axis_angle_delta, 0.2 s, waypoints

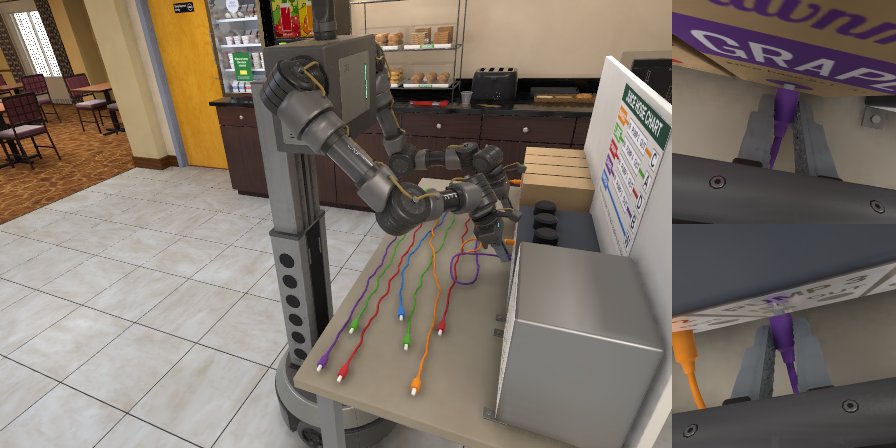R 573 -8 62, 46 13 -88, 1 -99 -14, 17. L 571 284 63, 44 4 -89, 0 -100 -4, 17. Base. Camera 561 -1073 715, -39 79 -47, 91 41 -7

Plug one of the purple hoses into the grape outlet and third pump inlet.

right position: 2.2 0.1 0.0; rotation: 0.22 -0.87 -0.45 0.8; gripper: 0.0
left position: 2.3 0.1 0.0; rotation: -0.40 -0.83 0.40 0.5; gripper: 0.0
